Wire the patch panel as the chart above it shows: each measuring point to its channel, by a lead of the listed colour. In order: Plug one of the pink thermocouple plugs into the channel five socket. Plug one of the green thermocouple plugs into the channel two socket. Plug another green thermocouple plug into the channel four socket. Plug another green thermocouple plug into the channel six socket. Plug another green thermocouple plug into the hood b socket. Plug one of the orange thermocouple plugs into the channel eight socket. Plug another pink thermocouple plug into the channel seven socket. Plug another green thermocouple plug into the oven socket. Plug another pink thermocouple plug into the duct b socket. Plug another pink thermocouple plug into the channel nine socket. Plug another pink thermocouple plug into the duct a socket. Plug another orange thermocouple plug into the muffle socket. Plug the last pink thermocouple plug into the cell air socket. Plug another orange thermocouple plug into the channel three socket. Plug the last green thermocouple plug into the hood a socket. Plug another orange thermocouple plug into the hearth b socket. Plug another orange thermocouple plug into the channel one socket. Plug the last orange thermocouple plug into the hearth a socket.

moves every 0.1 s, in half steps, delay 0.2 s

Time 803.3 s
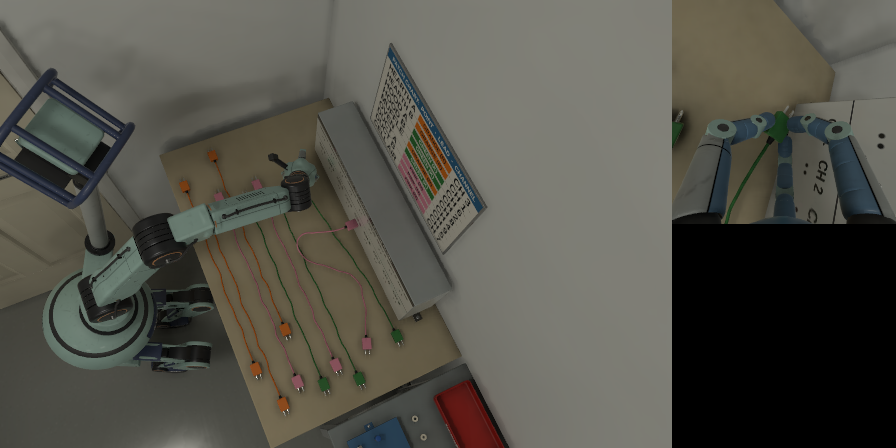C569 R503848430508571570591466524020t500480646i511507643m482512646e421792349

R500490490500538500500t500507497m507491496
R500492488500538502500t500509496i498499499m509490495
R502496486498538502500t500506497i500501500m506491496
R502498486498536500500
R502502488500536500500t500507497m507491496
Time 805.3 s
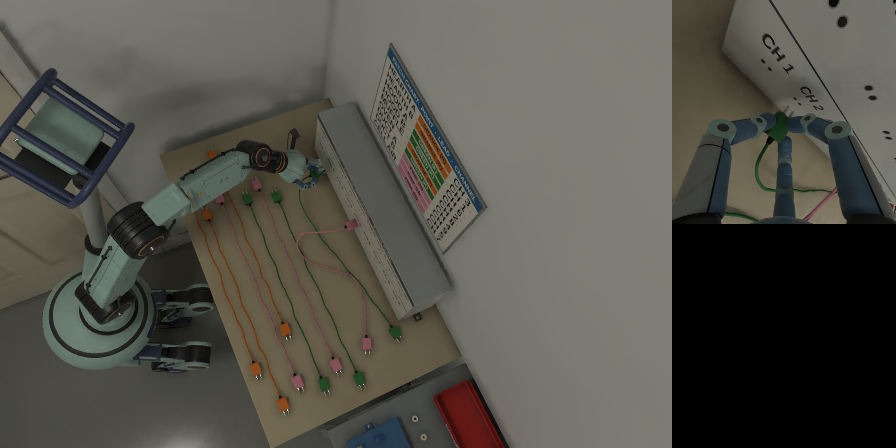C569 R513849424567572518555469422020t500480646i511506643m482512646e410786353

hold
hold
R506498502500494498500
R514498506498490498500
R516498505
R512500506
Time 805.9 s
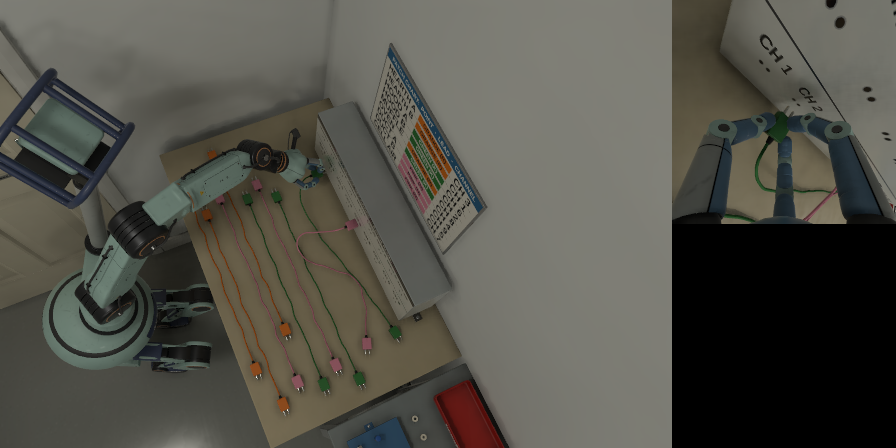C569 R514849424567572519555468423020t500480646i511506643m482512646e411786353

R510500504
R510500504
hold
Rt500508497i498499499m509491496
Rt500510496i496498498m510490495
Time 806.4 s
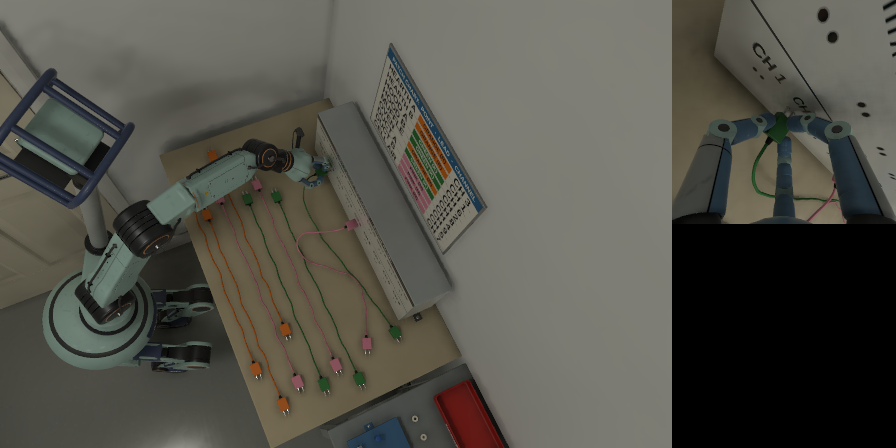C569 R517849425567572520557467425021t500480646i511506643m481511646e413787355

Rt500508497i498499499m507492497
Rt500508496i497499498m508492495
Rt500506497i500501500m507492496
Rt500505498i502502501m505493497
hold
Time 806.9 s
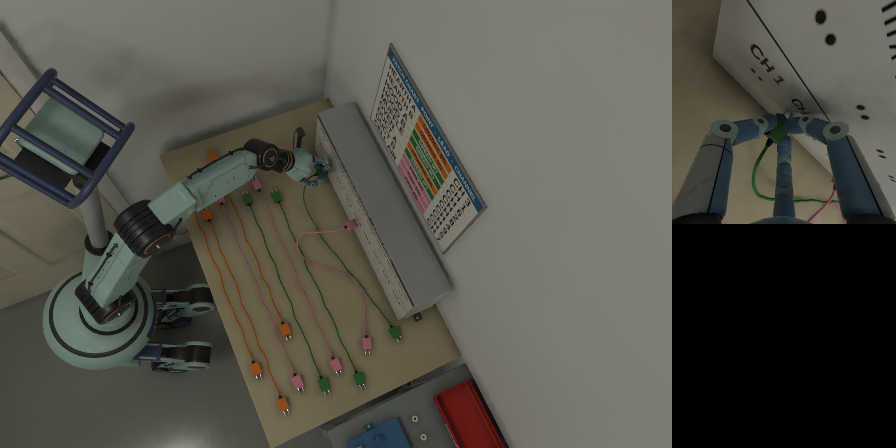C569 R518849425567572520557467425016t500482646i509505642m483511646e413788355

hold
R494500498
R490500496
R488500494
R488500494
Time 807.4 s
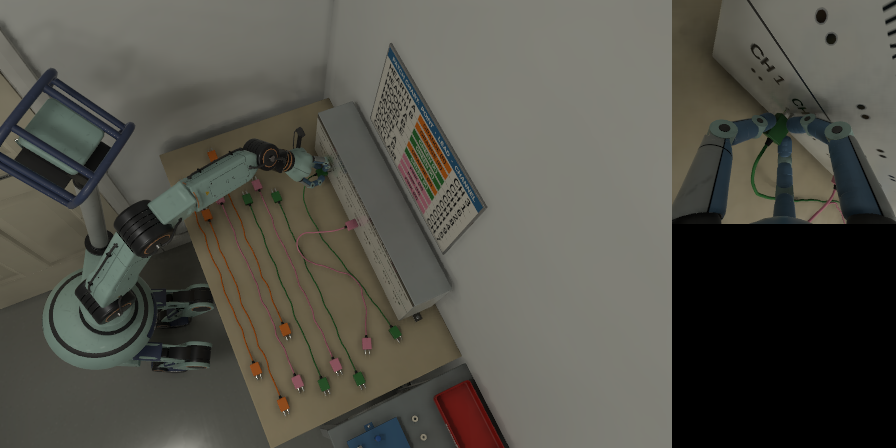C569 R517849425567572520557467425019t500481646i510506643m482512647e413787355

hold
R498500498
hold
hold
R504500502496496496500
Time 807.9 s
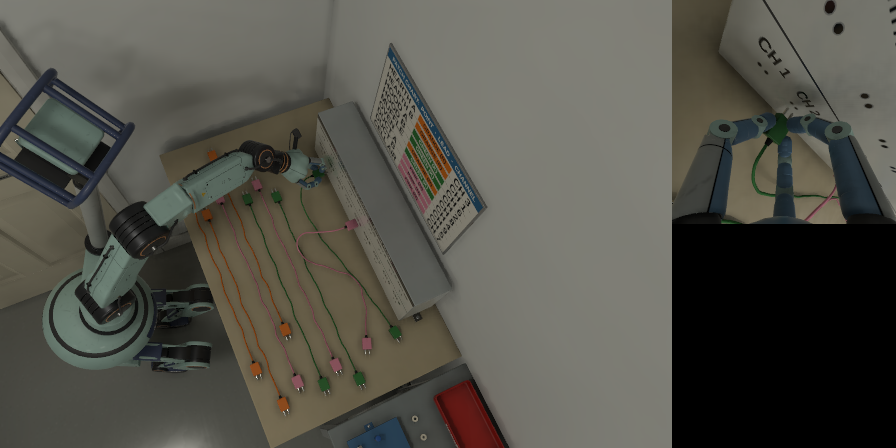C569 R515849424567572520557467425020t500481646i510506643m481512647e411786353

R508502504494494494500
R510502506
R510500504498498500500
R508500504
R508500504
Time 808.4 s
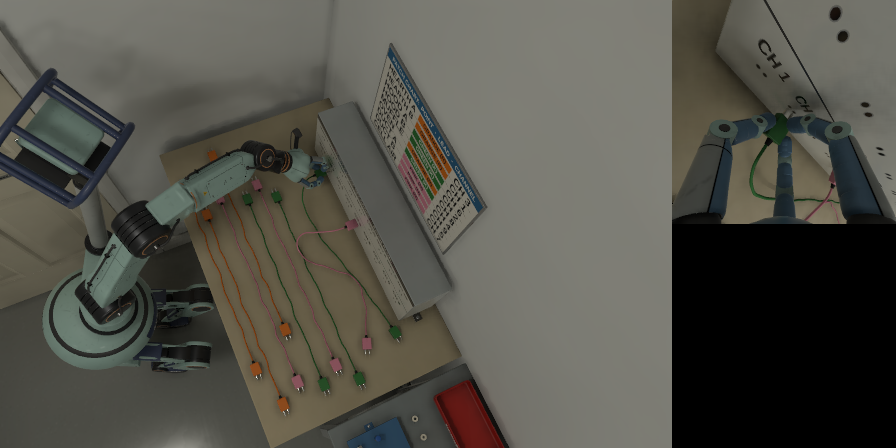C569 R517849425568571520559464428020t500481646i510506643m481512647e412787354

hold
hold
R502500500
hold
Rt500508496i499499499m508490495
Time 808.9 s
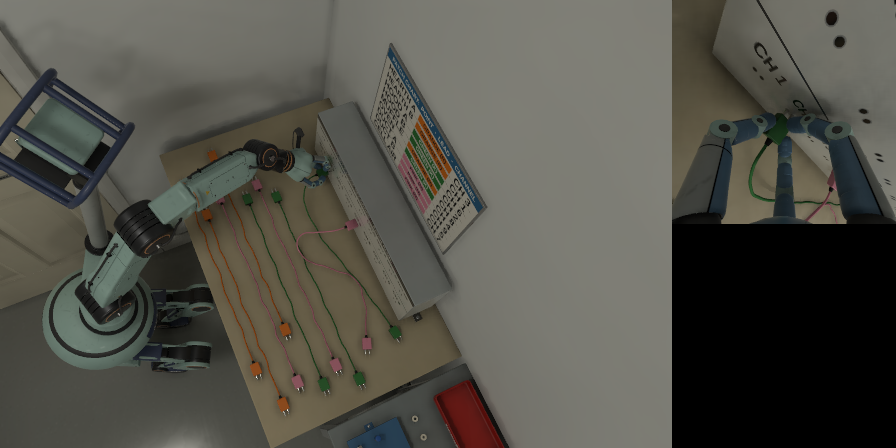C569 R518849425568571520559464428020t500481646i510506643m481512647e413788355

R506502502500492498500t500512494i494496496m514487492
R510502504502484498500t500513494i493495496m515487491
R514504506502482500500t500514494i492495496m517486490
R518504509500484500500t500516492i492496495m520483487
R520506511500490500500t500519490i492495494m523481484
R520506511t500521489i491495494m525479482
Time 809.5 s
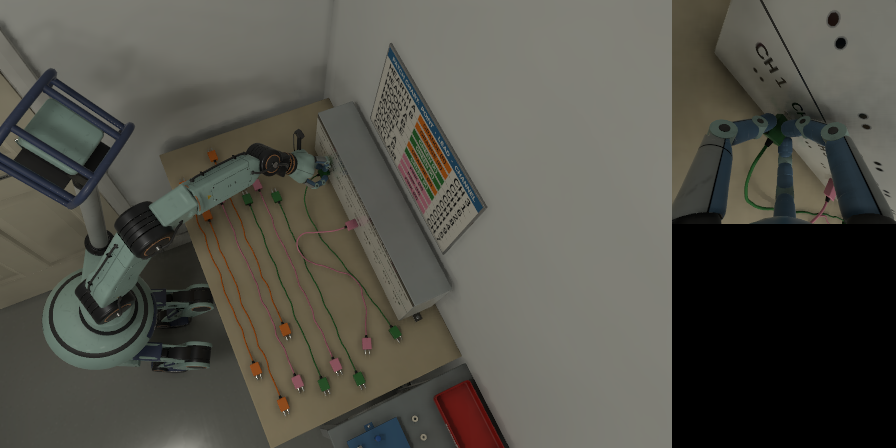C569 R520849426566570526565464433013t500482645i504502639m482512646e414788354

R516506509t500523487i492495494m528477479
Rt500525485i490495492m533479475
hold
hold
R506506502t500513494i496497497m518488490
R502504500t500499500i500500501m500499500
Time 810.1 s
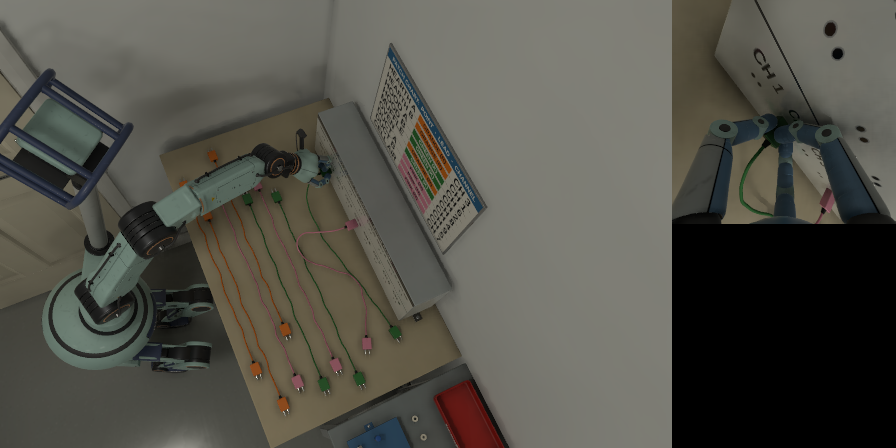C569 R521849427565571529568464436012t500483645i497498634m483512645e415789355

R498502498t500497500i502501501m497500500
R492500496t500496500i504502501m496501500
R486500492t500493500i515508505m493501500
R478494489t500492501i521512509m493501501
R472478487500494500500t500496501i519511509m497500501
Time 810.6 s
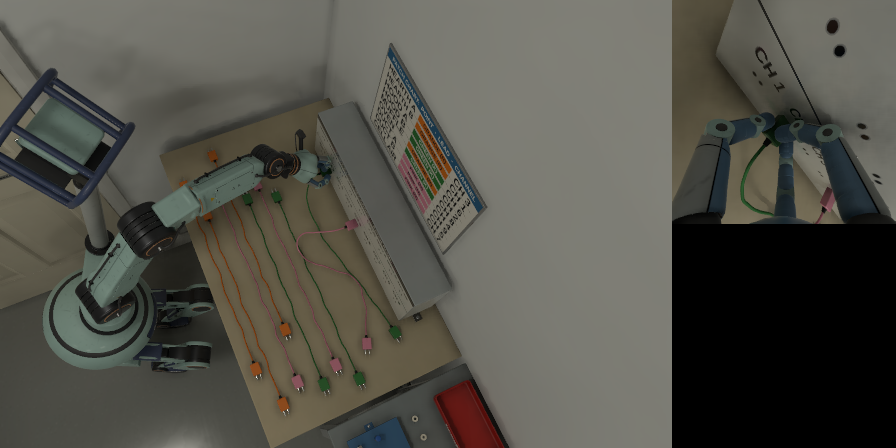C569 R521849427565571529568464436014t500479645i499499635m481514646e414788354

R469458483500486500500i513508507
R471448481500476502500
R473446483500468502500i504503502
R477448485500464502500
R479448485500462500500
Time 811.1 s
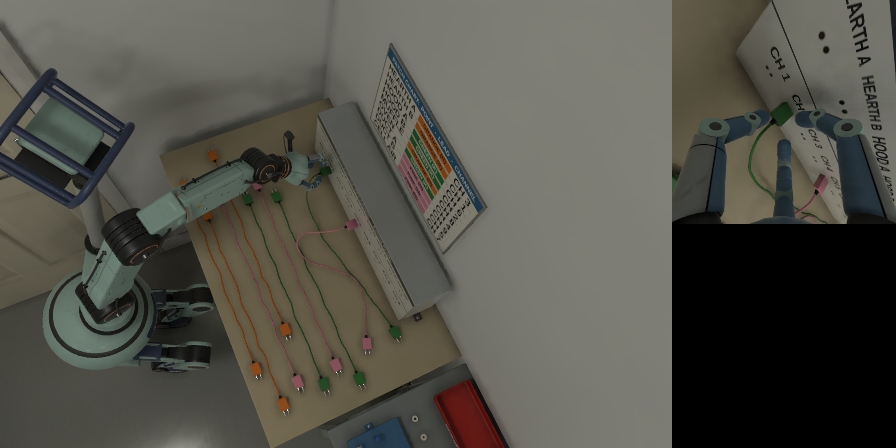C569 R513842423562570535574464443037t500473646i521512645m476514647e407783347

R479450483500460500500
R479456483500460500500
R477460481500460500500
R475466479500460502500
R471474475500462502500
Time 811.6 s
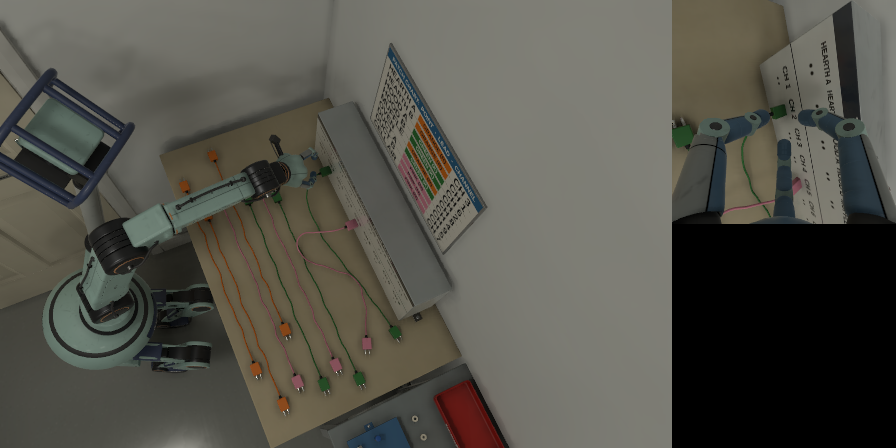C569 R507828419546570554589464472038t500473646i523514646m476514647e403781341

R469486473500462500500
R467500471500460500500
R469516473500462500500
R473532477498462502500
R477540481498460502500
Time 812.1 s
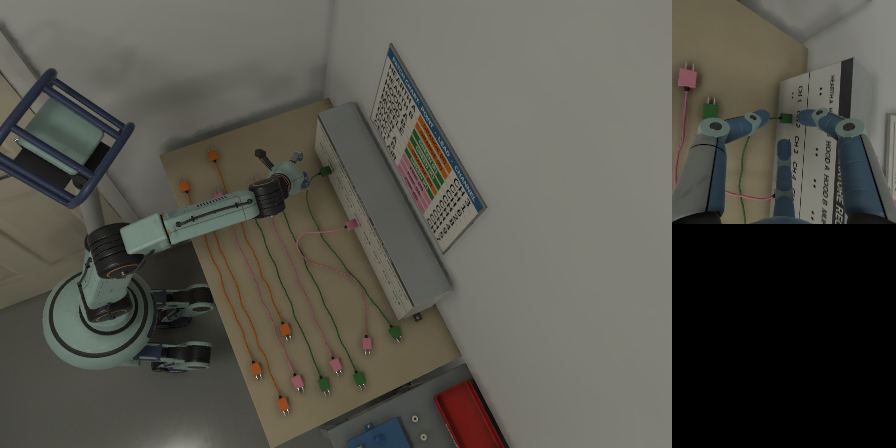C569 R498822413524570567593464505038t500473646i523514646m476514647e402780339

R483544483500460500500
R485546484500462500500
R486550486498462502500
R488552488498462502500
R490556490500462500500
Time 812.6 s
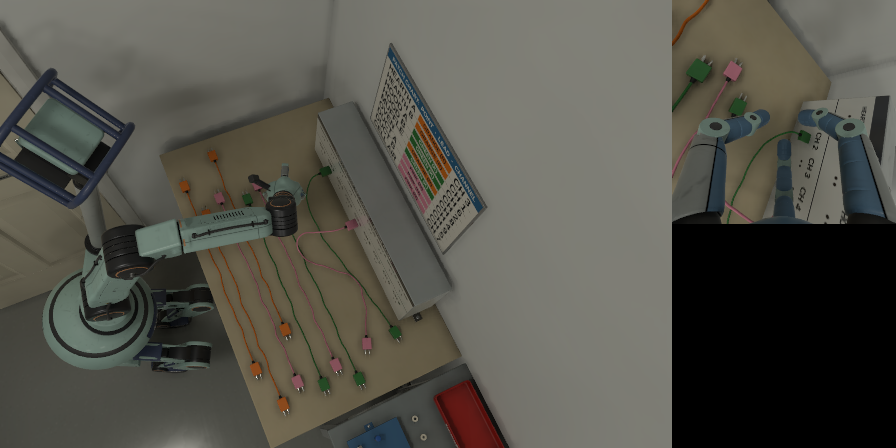C569 R491833407498570571585464538038t500473646i523514646m476514647e409783339

R490560490500464500500
R492560492498468500500
R494556494498474500500
R494550496500484500500
R496540496
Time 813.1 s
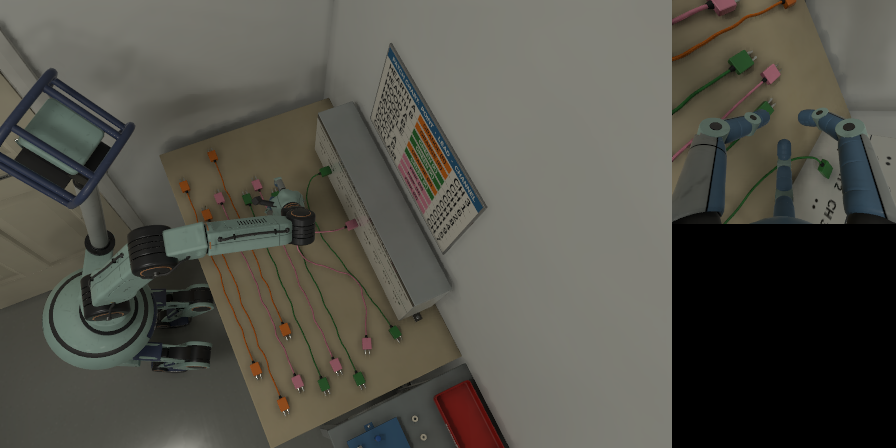C569 R488848404475571566568464564038t500473646i523514646m476514647e420789342

R498522498
hold
hold
hold
R496506514
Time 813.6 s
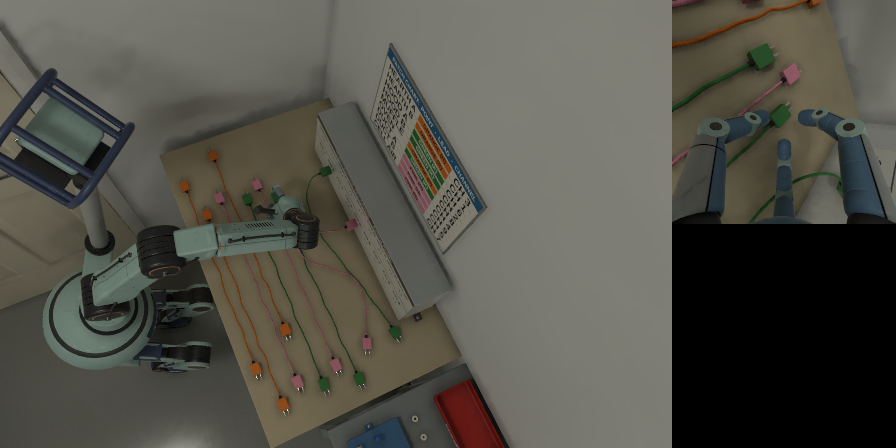C569 R487856404470571564564464569038t500473646i523514646m476514647e423792343

R493514526
R493520526
R495524520
R494526512
R496524506
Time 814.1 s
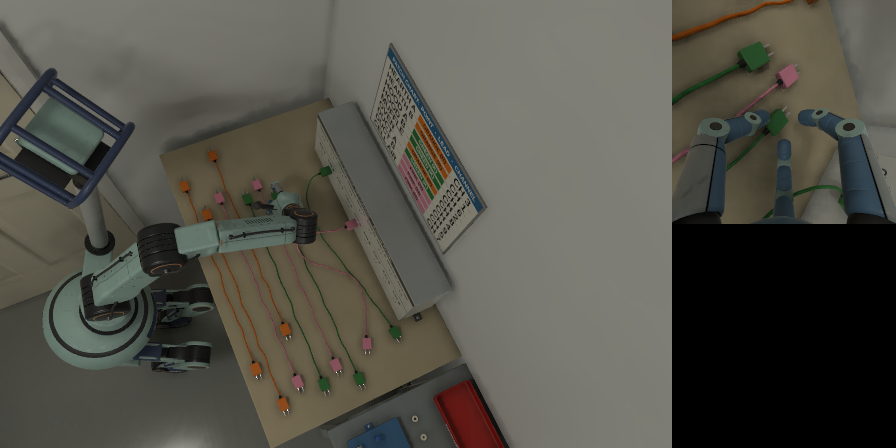C569 R485859408470571564564465569038t500473646i523514646m476514647e423792344

R500516500
R500512500t500499500
hold
Rt500503501i496497500m504496500
Rt500508501i491494500m509493500
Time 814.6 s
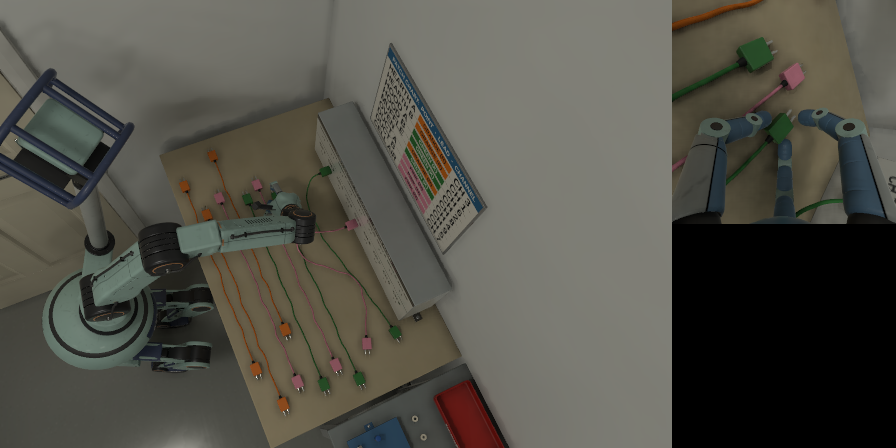C569 R485863409470571564564465568036t500475645i523514646m477515646e424793345

Rt500508501i490494500m509493500
R502500500t500498501i490495500m499499500
R502492500t500501498i496498497m506493495
R500482500t500508495i492495493m514489491
R500474498500500500500m513491493
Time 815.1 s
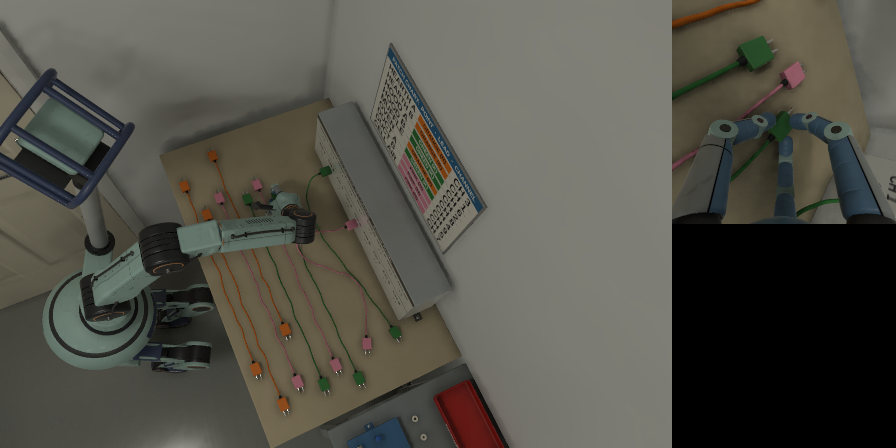C569 R485863409470571564564465569023t500479646i513508647m481513648e424793345

R502472498t500506498i501500500m505494498
R502472498m501492498
R502474496m501491498
R502478496
R502488498
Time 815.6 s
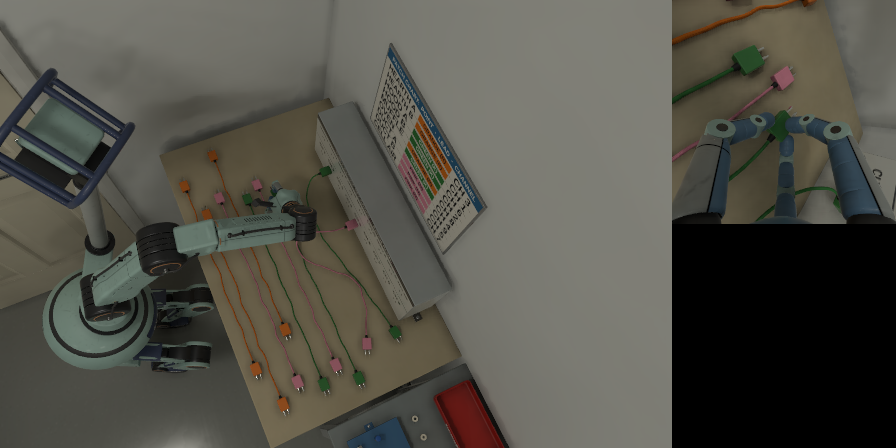C569 R485857409470571564564465569019t500479646i510506643m484512646e423792344

R500496500
hold
hold
R502478498500506500500
R506456496500514500500
R510448494500524500500
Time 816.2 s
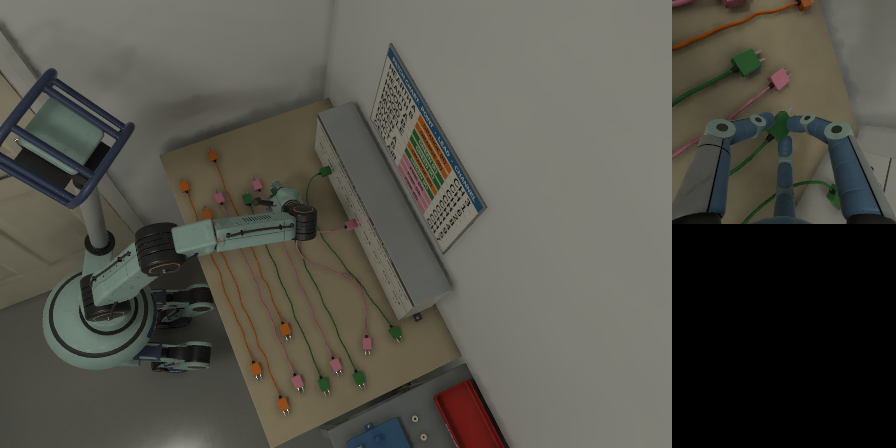C569 R485854409470571564564465569020t500479646i511506643m483511646e422791344

R516450491500532500500
R518454489500536500500
R518458489500538502500
R520464489500540500500
R524466487500540500500
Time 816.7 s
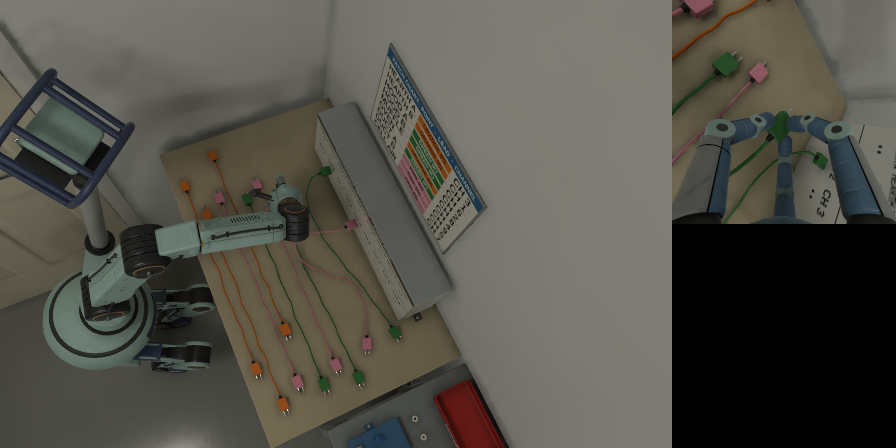C569 R489842407486571569578465552020t500479646i511506643m483511646e414786341

R526470485500538500500
R530476485500538500500
R532484485500538500500
R531488483500538500500m503492497
R533494483500538500500t500507497i499500499m504491497
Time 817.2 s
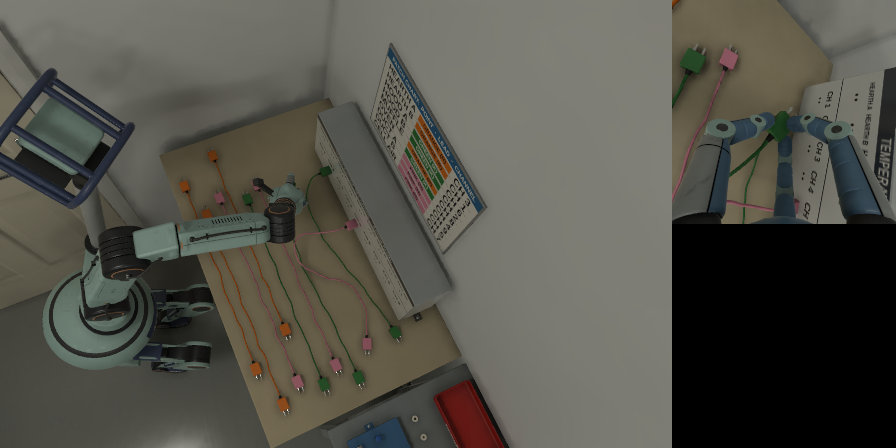C569 R496833403511571570592466520020t500479646i511506643m483511646e405781338

R534500485500538500500t501509496i497499498m507490496
R534508485500538500500t501507497i499500499m506492497
R534516487500538500500t501508497i498499499m508491496
R532520489500540498500t501510496i497498498m510490494
R530524489498540500500t501511495i496497497m512489493
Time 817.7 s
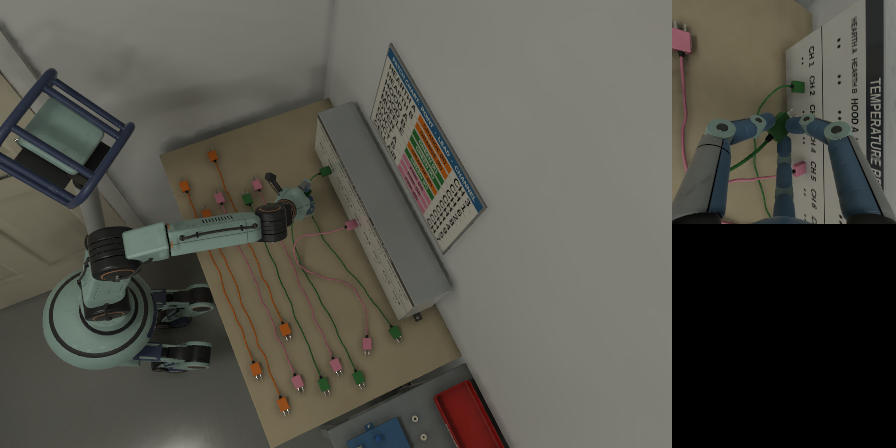C569 R506833398534571562593466487019t500480645i509506642m482511646e401780337

R530528489498538500500t501512495i495497497m514487492
R532534493500538500500t501513494i495497497m515485491
R532534495500540500500
R530536497500538500500i498499499m513484491
R532536501500534500500
